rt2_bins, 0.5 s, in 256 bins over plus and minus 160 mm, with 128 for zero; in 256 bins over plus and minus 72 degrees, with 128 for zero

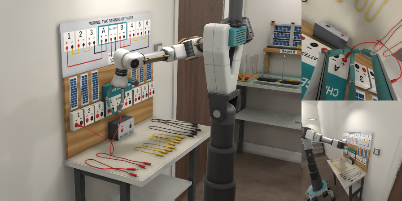R 611 -96 966, 16 1 -99, -4 100 0, 3, tips 0 -10 198, 3 4 198, -6 6 198. Base. Camera -625 1631 1631, 49 -83 -27, -86 -51 0

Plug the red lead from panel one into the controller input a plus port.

0 131 127 131 128 118 128 255 128 123 131 135 132 132 121 132 132 128 128 128
